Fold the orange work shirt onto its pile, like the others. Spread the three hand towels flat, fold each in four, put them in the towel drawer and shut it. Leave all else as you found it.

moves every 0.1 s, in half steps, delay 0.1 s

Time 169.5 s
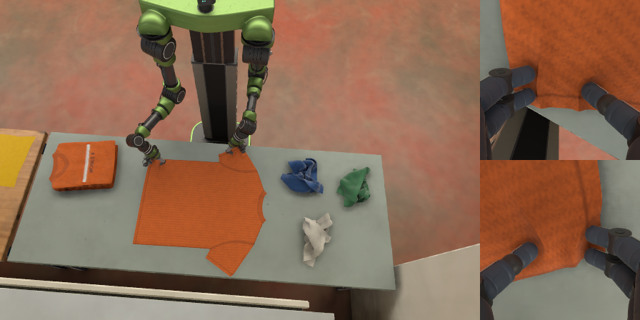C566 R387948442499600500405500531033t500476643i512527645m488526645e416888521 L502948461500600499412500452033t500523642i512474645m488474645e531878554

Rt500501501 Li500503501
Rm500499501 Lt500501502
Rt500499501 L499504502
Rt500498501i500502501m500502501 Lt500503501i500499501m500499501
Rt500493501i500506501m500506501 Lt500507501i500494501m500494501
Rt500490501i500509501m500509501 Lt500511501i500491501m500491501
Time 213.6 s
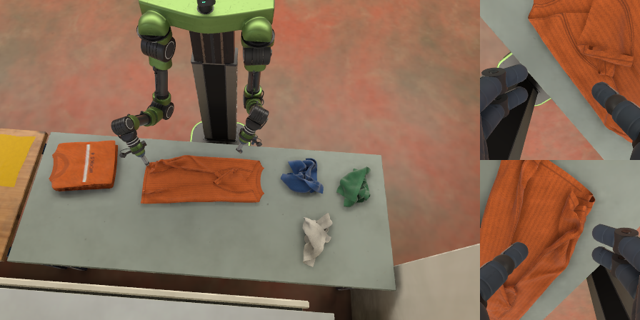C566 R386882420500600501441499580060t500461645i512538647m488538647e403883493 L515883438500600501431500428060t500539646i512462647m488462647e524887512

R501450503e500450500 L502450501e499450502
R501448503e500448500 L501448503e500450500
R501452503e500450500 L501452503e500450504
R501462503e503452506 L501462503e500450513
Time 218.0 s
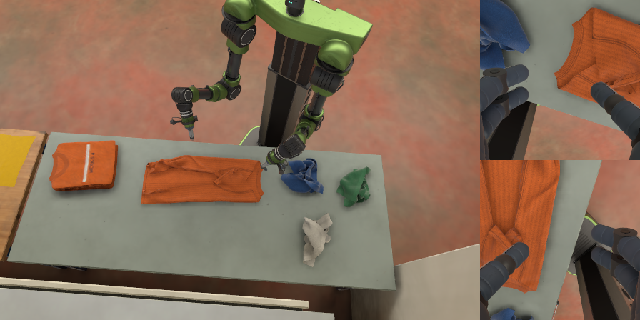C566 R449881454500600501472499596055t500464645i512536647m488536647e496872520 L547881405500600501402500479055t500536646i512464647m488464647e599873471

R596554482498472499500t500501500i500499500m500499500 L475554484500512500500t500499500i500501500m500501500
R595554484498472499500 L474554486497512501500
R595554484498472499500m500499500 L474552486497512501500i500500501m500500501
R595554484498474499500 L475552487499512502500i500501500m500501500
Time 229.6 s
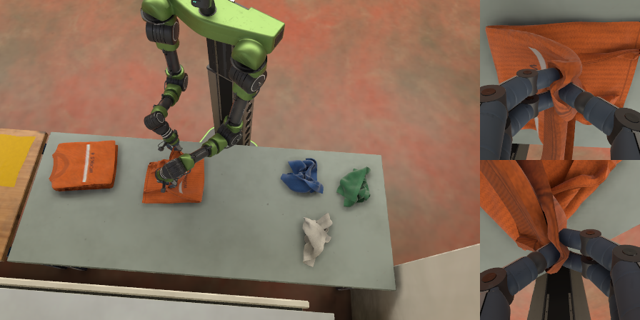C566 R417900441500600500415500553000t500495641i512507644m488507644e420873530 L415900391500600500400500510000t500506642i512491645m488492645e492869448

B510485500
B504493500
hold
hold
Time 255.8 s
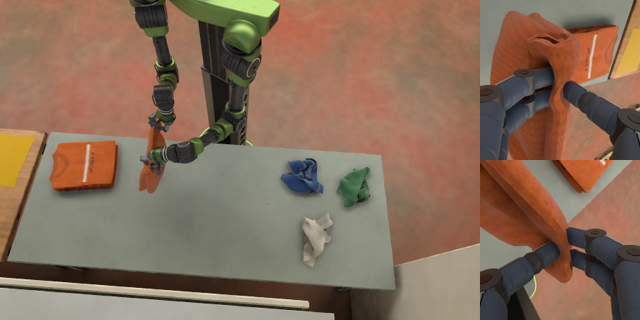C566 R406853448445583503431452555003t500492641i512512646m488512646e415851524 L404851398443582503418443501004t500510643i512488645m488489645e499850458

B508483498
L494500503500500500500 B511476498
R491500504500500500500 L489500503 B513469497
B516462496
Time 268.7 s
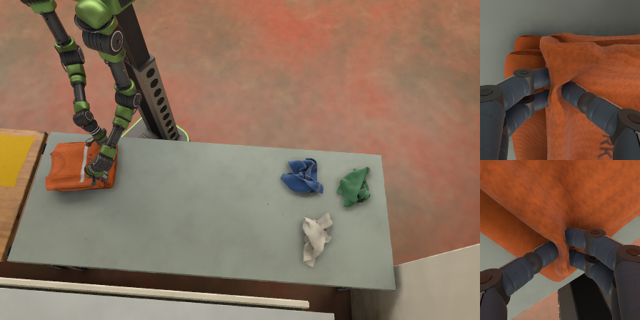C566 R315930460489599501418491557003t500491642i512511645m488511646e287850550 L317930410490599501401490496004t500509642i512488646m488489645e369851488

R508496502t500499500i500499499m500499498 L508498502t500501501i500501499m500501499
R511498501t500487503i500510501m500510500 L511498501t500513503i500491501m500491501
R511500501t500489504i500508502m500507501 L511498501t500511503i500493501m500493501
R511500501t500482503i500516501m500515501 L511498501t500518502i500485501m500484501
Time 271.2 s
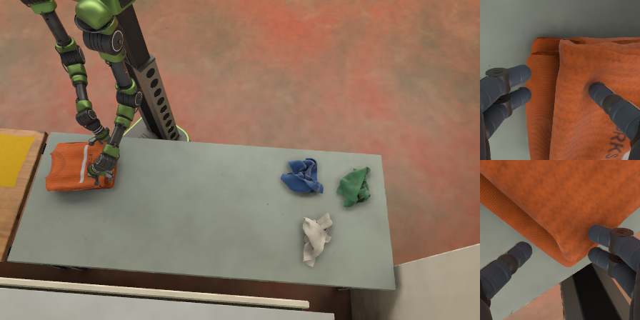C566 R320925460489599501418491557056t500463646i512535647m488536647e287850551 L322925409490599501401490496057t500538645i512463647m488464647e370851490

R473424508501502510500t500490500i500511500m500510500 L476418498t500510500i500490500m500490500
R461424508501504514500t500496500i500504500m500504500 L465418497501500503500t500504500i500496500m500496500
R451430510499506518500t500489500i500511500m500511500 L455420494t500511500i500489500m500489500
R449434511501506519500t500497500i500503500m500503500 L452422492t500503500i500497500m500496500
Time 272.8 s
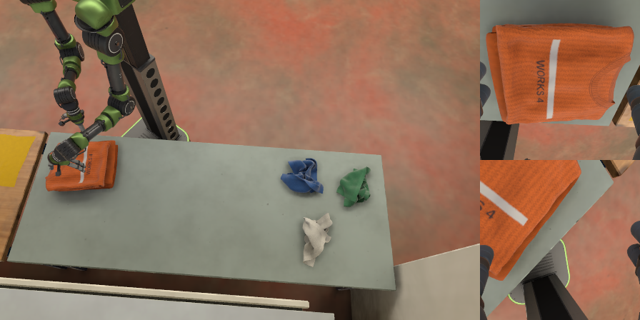C566 R292886465458591503431466563126t500426646i512574647m488574646e285851556 L297881404486599501401486496126t500574645i512426646m488426646e362849478

hold
hold
R501498503 B499503501
B498508503
B496513506
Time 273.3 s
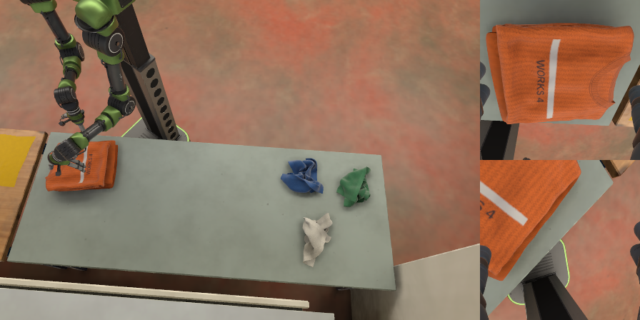C566 R292886465458591503430466563126t500425645i512574647m488574646e287851555 L298881404486599501401487496126t500575646i512426646m488426646e364849477

B494518508
B493523511
B492528513
B490533515
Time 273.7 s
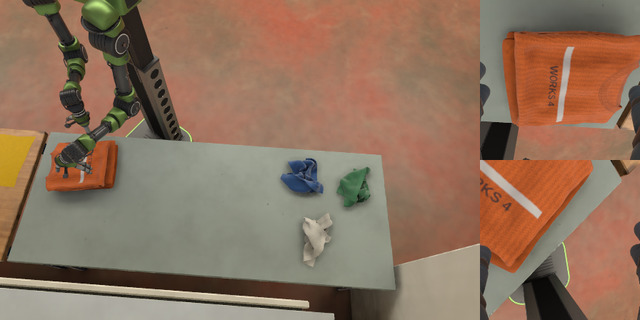C566 R303886460458591502429466561126t500425645i512574647m488574646e296851550 L310881400486599501401487493126t500575646i512426646m488426646e376849475

R503500499 B489537517
B487541519
B486545520
B485548522
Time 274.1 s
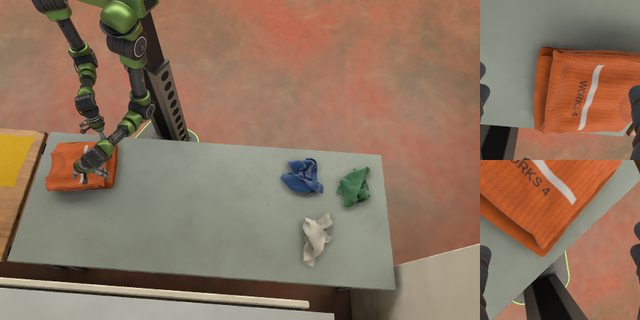C566 R324886452458591500426466557126t500425645i512574647m488574646e313851541 L335881392486599500402487488126t500575646i512426646m488426646e397849470

B484552524
B482555525
B482558526
B481560528
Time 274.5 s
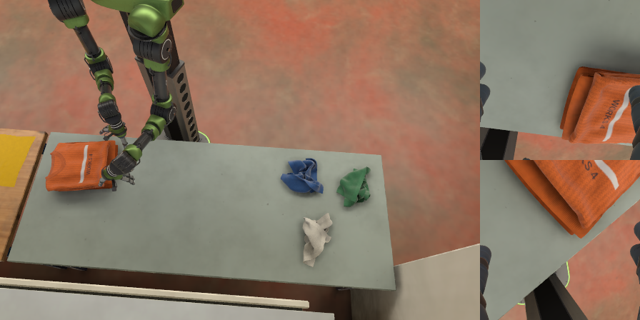C566 R354886443458591496422466552126t500425645i512574647m488574646e337851531 L369881384486599499403486480126t500575646i512426646m488426646e426849466

B480562529
B480563529
B480564529
B479565530
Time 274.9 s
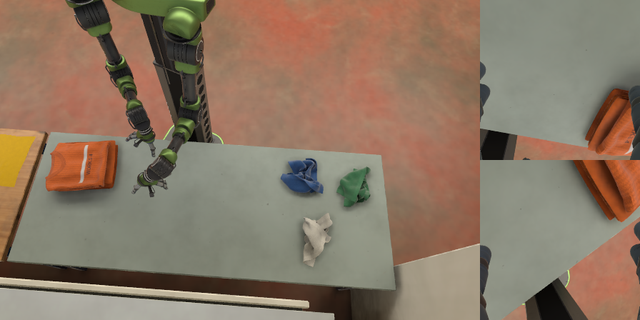C566 R391886435458591493417465544126t500425645i512574647m488574646e366851521 L411881377486599498405486472126t500575646i512426646m488426646e460849465

B479566530
B479566530
B479565530
B479563530
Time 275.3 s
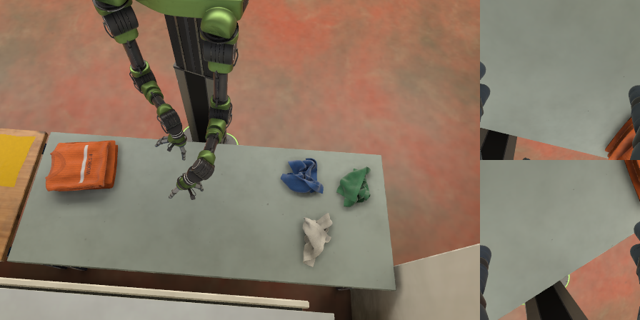C566 R430886430459591489414465537126t500425645i512574647m488574646e396851513 L455881374487599497408486463126t500575646i512426646m488426646e496849466

B480562529
B481561528
B481559527
B482556526
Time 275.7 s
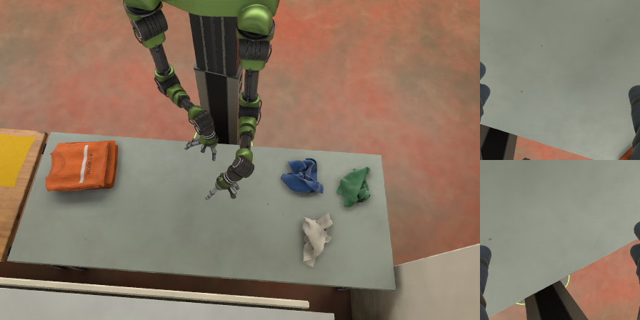C566 R466886429460591485411465529126t500425645i512574647m488574646e426851509 L496881376487599495412486455126t500575646i512426646m488426646e529849471

B483553524
B485550523
B486547521
B487543520
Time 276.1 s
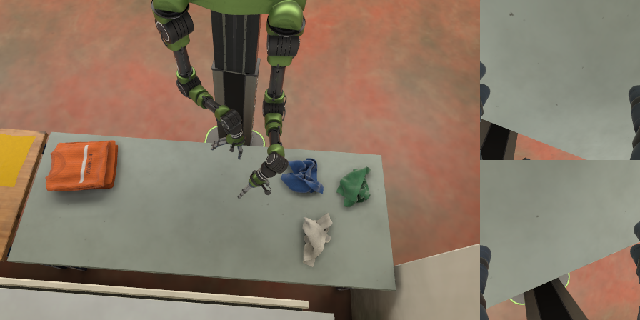C566 R498886431461591482409465522126t500425645i512574647m488574646e450851507 L531881380487599495415486449126t500575646i512426646m488426646e556849476

B488539518
B489534516
B491530513
B492525511
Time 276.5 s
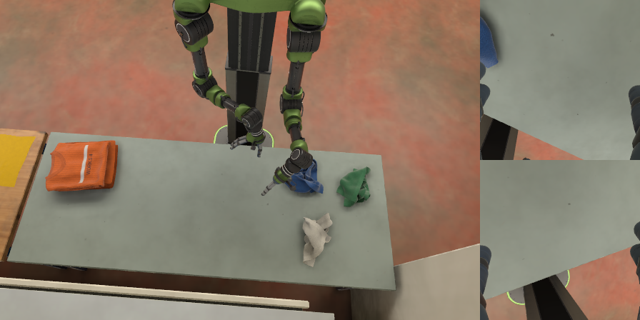C566 R520886433462591480408465517126t500425645i512574647m488574646e467851507 L556881384487599494418486444126t500575646i512426646m488426646e574849482

B494520509
B496515507
B497510505
hold
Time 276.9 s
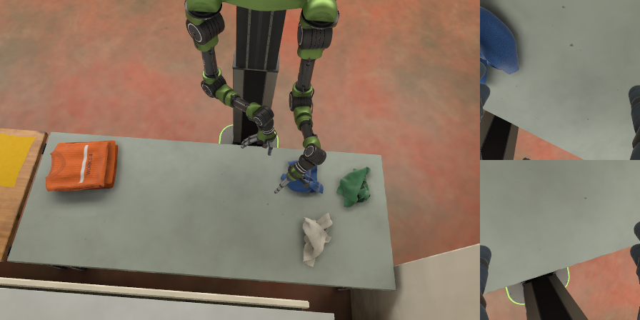C566 R530886435463591479407465515126t500425645i512574647m488574646e474851507 L568881387488599493420486442126t500575646i512426646m488426646e582849484

hold
hold
hold
hold
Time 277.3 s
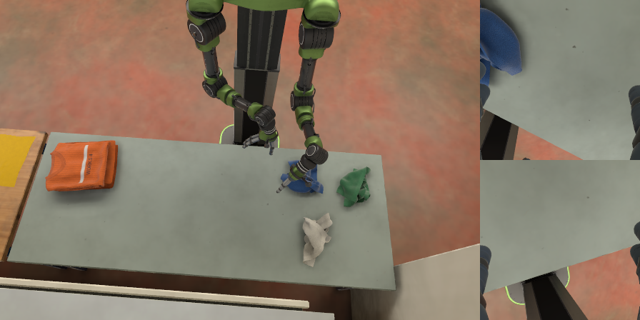C566 R530886435463591479407466515126t500425645i512574647m488574646e475851507 L568881387488599494420486442126t500575646i512426646m488426646e582849484

hold
R483500502501504498500t500502501i500498501m500498501 L509502500500502500500t500498501i500502501m500502501
R461502501501508494500t500507503i500494502m500494502 L514504499501506498500t500494502i500506502m500506502
R430502498502514488500t500504501i500497501m500498501 L523508496500510496500t500496501i500503501m500502501
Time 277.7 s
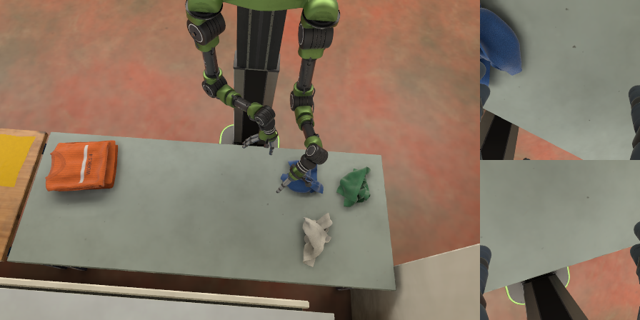C566 R529886435463591480407466516126t500426646i512574647m488574647e473851509 L569881387488599494419486443126t500574646i512426647m488427647e583849484

R409504496503520486500t500509503i500493502m500493502 L531512494500512496500t500491502i500507502m500507502
R395504495502522483500t500499498i500500499m500499499 L536516492501512494500t500501498i500501499m500501499
R393506496502522483500t500504498i500494499m500494499 L539516492501514494500t500496498i500507499m500506499
R395506495502522483500t500500499i500500499m500501500 L541516493503514495500t500501498i500501499m500501499
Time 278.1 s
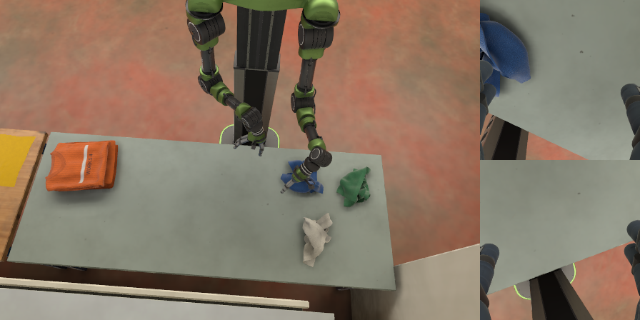C566 R513887434470594486407475526120t500432647i512568648m488568648e467851518 L575884385490599495415489449119t500568647i512432648m488432648e584848480

R395504495504524484500t500511503i500492502m500493502 L541516493503514495500t500494499i500505499m500505499
R395504495504524484500t500503499i500498499m500497499 L541514493501514494500i500503499
R395506495504522484500t500506499i500493499m500492499 L541516493501514494500t500492500i500508500m500507500
R394506497503522486500t500504497i500493498m500494498 L539516492501514494500t500496500i500504500m500504500
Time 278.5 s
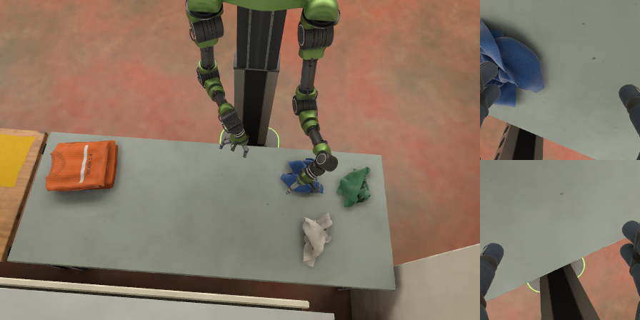C566 R495888433479598492409484539107t500438648i512563648m488562648e467850526 L582887384493600497410493456109t500564646i512438647m488438647e586847476

R394506497503522486500t500500499i500500499m500501500 L539516492501514494500t500495500i500505500m500504500
R393506496503524486500t500511501i500492501m500492501 L540516494503514495500t500496500i500505500m500504500
R394506494502524483500t500504500i500496500m500495500 L541514493503514495500t500496500m500508500
R395506495502524483500t500508500i500491500m500491499 L541516493503514495500t500495500i500505500m500504500
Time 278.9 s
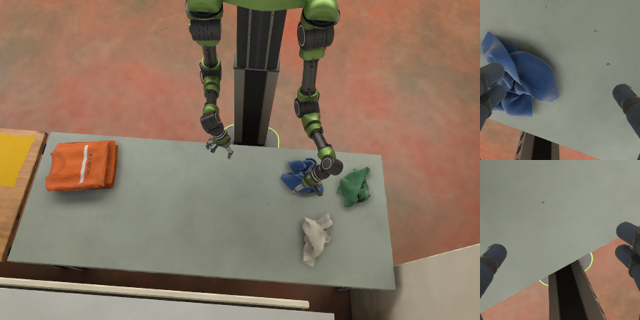C566 R476890432489599496414492551097t500444646i512557647m488558648e472849527 L589890382496600499407496464098t500558646i512444647m488443647e588846472

R397506496504522484500t500501499i500498499m500492499 L539514492500512496500t500495500i500505500m500504500
R412504498504518489500t500503499i500497499m500498499 L532512495500510496500t500495500i500505500m500504500
R433502498502514492500t500503500i500496500m500497500 L524508497500508496500t500495500i500505500
R462500499500508496500t500506500i500495500m500496500 L513504500t500496500m500504500
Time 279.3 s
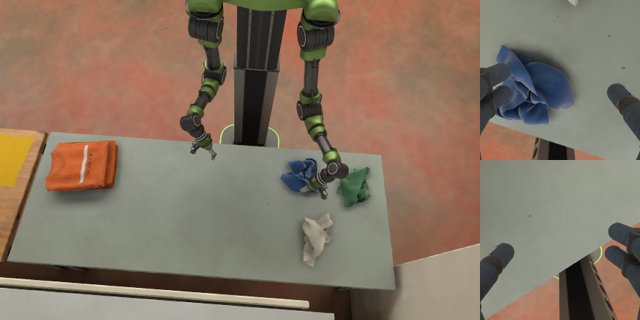C566 R459891431499600499421499561086t500448646i512551647m488550647e475850522 L596893380499600500404499471087t500553646i512449647m488448647e590844468

R483500502t500502500i500497500m500498500 L506502501t500495500i500504500m500504500
Rt500508500i500494500m500494500 L501500503t500487500i500510500m500510500
Rt500499500i500500499m500501500 Lt500497500i500503500m500502500
Ri500501500m500501500 Lt500502500i500498500m500499500
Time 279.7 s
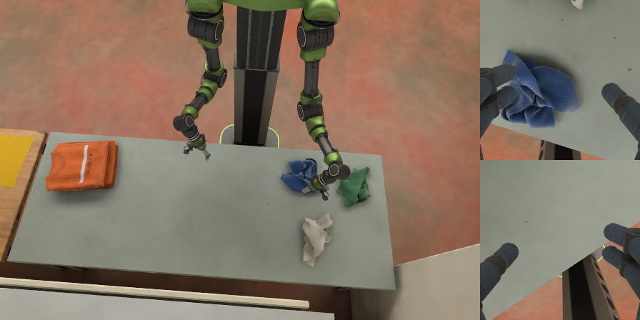C566 R456891431500600499423500563075t500454646i512546647m488546647e475850521 L597894380500600500404500473072t500544646i512456647m488455647e591844468

Li500495500
hold
Lt500502500
hold
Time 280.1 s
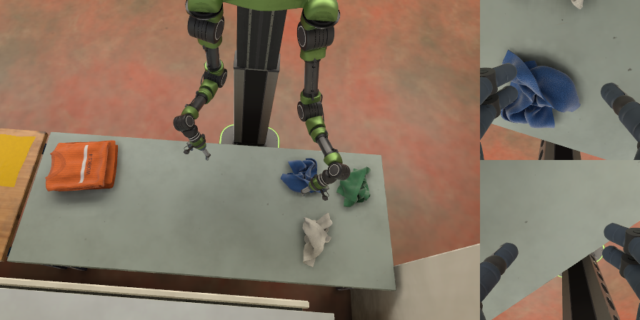C566 R456891431500600499423500563080t500451646i512548647m488548647e475850521 L597894380500600500404500473080t500549646i512452647m488452647e591844468

hold
R499502502 L498502504
R499514502e497516496 L499514502e501514498
R499530502e497534496 L499530502e501532498
R499548502e499548497 L499548502e501546498
R499560502e498550499 L499560502e501550498
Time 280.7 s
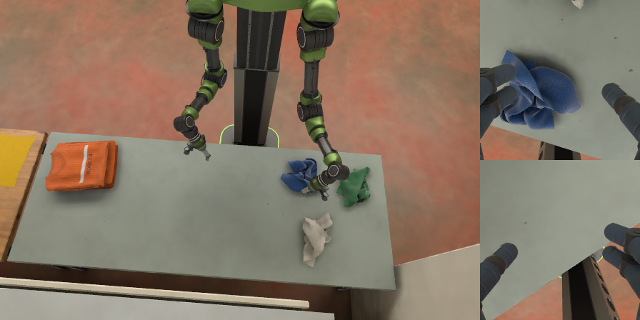C566 R456895431500600499423500563080t500451646i512548647m488548647e475855521 L597897380500600500404500473080t500549646i512452647m488452647e591848468

R499560502e500550500 L499560502e501550498
R501554503e498550499 L499552502e501550498
R500550504e499550497 L499548502e501550498
R500548504e499550497 L499546502e501550498
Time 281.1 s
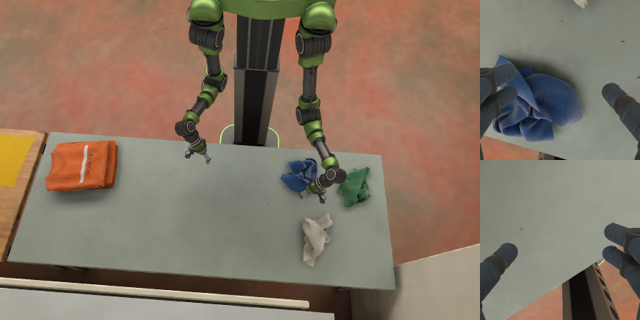C566 R456905431500600499423500563080t500451646i512548647m488548647e475864521 L597908380500600500404500473080t500549646i512452647m488452647e591858468

R499548502e499550497 L499548502e501550498
R499546502e497550496 L499546502e501550498
R499538502e498550495 L501536503e501550498
R499522502e498536495 L501520503e501534498
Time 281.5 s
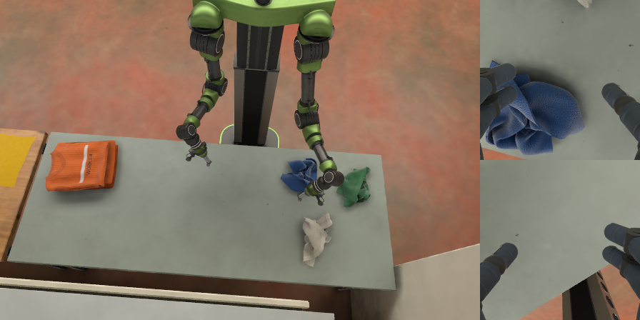C566 R456914431500600499423500563080t500451646i512548647m488548647e475873521 L597917380500600500404500473080t500549646i512452647m488452647e591867468

hold
hold
R501500503
hold
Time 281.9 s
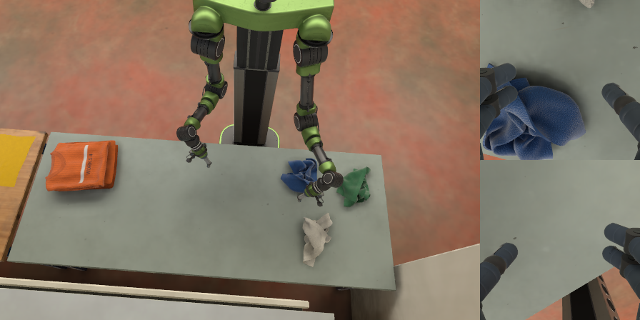C566 R456916431500600499423500563080t500451646i512548647m488548647e475875521 L597918380500600500404500473080t500549646i512452647m488452647e591869468

hold
L510506510500498500500t500498500i500502500m500502500
L522512521500492500500t500496500i500504500m500503500
L542520536500486500500t500497500i500503500
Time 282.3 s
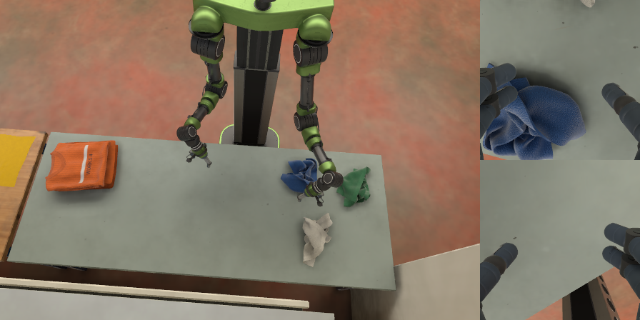C566 R456916431500600499423500563080t500451646i512548647m488548647e475875521 L598919381500600500404500472079t500548646i512453647m488453647e591869469

L555526546500482500500t500496500i500505500m500505500
L563530552500480500500t500495500i500505500m500505500
L563532555500478500500t500492500i500509500m500508500
L563534555500476500500t500495500i500505500m500505500
